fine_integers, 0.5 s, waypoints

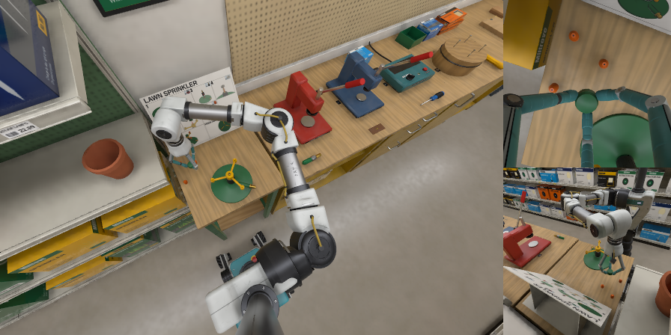R 572 16 93, 1 0 -100, -21 -98 0, 26, tips 0 -20 198, 17 10 198, -15 9 198. Camera 98 -34 903, 37 -20 -91, -48 -88 0
57230,1625,9318,-31217,3371,-77,2557,0,-2039,19816,1695,986,19832,-1502,906,19834

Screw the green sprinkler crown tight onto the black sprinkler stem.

52963,-2945,12459,-29734,-10068,69,1063,0,-907,19500,90,-11,19229,-23,5,19236
